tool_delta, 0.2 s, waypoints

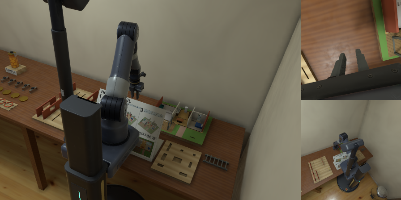R -27 941 1366, 6 99 12, 91 0 -41, 26. Base. Camera 1062, 5 57 82, 100 -8 0

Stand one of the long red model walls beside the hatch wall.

R491447498500502500500 B500500500
